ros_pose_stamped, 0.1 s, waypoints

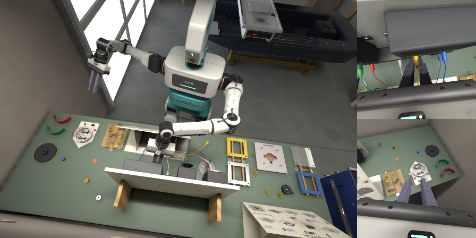R 320 -526 307, 63 -16 -76, -28 -96 -4, 25. L 588 -34 195, 37 -8 -93, 17 -97 16, 13. Base. Camera 837 113 1112, -52 -11 -85, -31 95 6
right_pose: {position: {x: 0.3205, y: -0.5258, z: 0.3071}, orientation: {x: 0.928, y: -0.140, z: 0.344, w: 0.033}}
right_gripper: {position: 0.0253}
left_pose: {position: {x: 0.5882, y: -0.0339, z: 0.1952}, orientation: {x: 0.976, y: 0.099, z: 0.182, w: 0.062}}
left_gripper: {position: 0.0129}
base: {forward: 0.0000, left: 0.0000, turn_left: 0.000}

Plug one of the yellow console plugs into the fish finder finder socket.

right_pose: {position: {x: 0.3257, y: -0.5247, z: 0.3058}, orientation: {x: 0.930, y: -0.142, z: 0.338, w: 0.029}}
left_pose: {position: {x: 0.6132, y: -0.0222, z: 0.1960}, orientation: {x: 0.970, y: 0.106, z: 0.210, w: 0.058}}
left_gripper: {position: 0.0000}
base: {forward: 0.0003, left: 0.0001, turn_left: 0.000}
